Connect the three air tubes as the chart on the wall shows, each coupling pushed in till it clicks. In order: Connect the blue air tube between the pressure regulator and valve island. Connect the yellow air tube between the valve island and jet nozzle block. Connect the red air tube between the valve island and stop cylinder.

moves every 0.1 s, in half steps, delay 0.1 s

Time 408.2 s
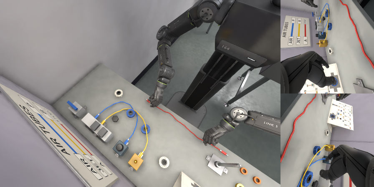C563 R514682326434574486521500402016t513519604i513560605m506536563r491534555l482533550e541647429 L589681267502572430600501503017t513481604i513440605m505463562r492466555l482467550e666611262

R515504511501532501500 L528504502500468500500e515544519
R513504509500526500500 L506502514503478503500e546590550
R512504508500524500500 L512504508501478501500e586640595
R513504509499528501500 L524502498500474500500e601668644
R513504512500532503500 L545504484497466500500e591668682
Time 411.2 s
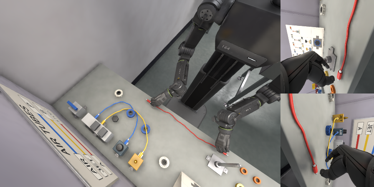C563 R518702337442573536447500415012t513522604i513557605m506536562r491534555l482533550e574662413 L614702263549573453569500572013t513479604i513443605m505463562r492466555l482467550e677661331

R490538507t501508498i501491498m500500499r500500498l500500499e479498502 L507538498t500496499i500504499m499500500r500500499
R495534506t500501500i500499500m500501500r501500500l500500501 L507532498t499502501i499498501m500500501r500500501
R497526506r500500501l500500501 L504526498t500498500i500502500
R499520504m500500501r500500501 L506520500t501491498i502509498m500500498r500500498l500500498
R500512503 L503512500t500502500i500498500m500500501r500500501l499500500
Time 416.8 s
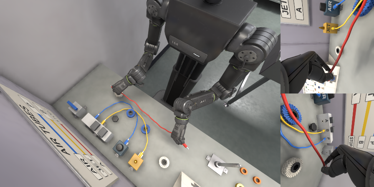C563 R459681349444573539443500418001t512528605i514546605m505537556r492535550l482534546e519662421 L550681270547573450573500569001t512473605i514456606m505463557r492465551l482466546e616662337

hold
hold
hold
hold
hold
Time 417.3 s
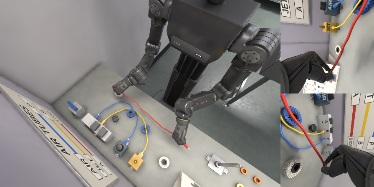C563 R460681348444573539443500418001t512528605i514546605m505537556r492535550l482534546e519662420 L552681270547573450573500569001t512473605i514456606m505463557r492465551l482466546e615662337

hold
hold
hold
R499498502500498500500 L497498503500502500500
R493496502503492500500 L483494512500508500500
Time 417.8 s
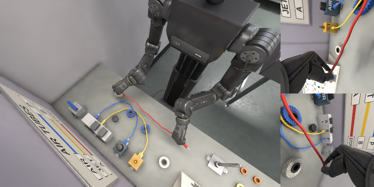C563 R460681348444573539443500418001t512528605i514546605m505537556r492535550l482534546e519662420 L552681270547573450573500569001t512473605i514456606m505463557r492465551l482466546e615662337

R485492503506482502500 L464490522500518500500
R476486504509470502500e472494524 L442486535500528500500
R469482506512462502500e470492530 L426482545500536500500
R465480505512456502500e459486537 L414478554500540500500
R462480505513454503500i501494498m500500501 L407478556502544501500
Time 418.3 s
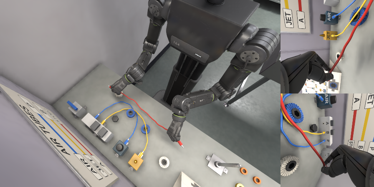C563 R456679348439571534454503411001t512528605i514546605m505537556r492535550l482534546e515661424 L544679274540573445581500559001t512473605i514456606m505463557r492465551l482466546e613662336

R462480505513454503500t501507498i501493498 L407476556502544501500t501489497i501508497
R461478507514454501500t501508498m500500499 L406478555502546501500t501488497
R462478505514452501500i501492497r500500499l500500499 L407476556502546501500i501510497m500500499r500500499l500500499
R461478507514452501500t501509497i502491496m500500498r500500498 L407476556502546501500t502486496i502510496m500500498r500500498
R462478505513452503500t501510497i502490496m500500498l500501498 L407476556502546501500t502485496i502511496l500500498
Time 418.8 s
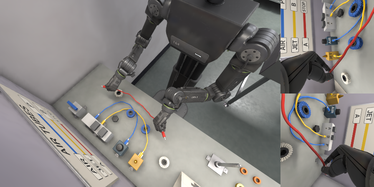C563 R448675349429567519485512402001t512528604i514546606m505537556r492535550l482534545e501656433 L524674285522573435595499531001t512473606i514456606m505463557r492465550l482466546e606663333

R462478505513454503500m500500498r500501498 L406476555502546501500m500500498r500499498l500499498
R459478505513454503500i501490497m500501498 L407478553502546501500m500500498
R459478505516454503500 L407476553502546501500
R459478505514452501500 L407476553502546501500
R461478504514452501500 L407476553502546501500
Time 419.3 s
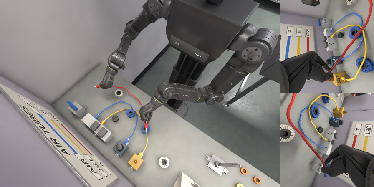C563 R439671349424565501518522404001t512528604i514546606m505538553r492536548l482535543e484643442 L503670295500574432600499500000t512471605i514454606m505463553r492464548l482465543e596662329

R461478504514452501500 L408476551502546501500
R462478505514454501500 L408478551502546501500
R461480504514454501500 L407480550502546501500e433474455
R459484503514454501500 L407484547502546501500e433466440
R456494500513456503500 L410504537502544501500e437464441
